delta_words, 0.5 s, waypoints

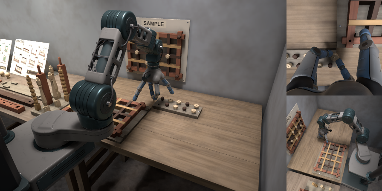R 39 528 950, 0 100 0, -29 0 96, 20, tips 0 -19 157, 104 0 153, 0 19 156, -103 0 153. Base. Camera 1410, -1 48 87, 100 3 0

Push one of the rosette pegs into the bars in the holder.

R left 102 up 8 near 49 tipaway 0 close 16t500519489i495500503m500470481r504500502 B500500500
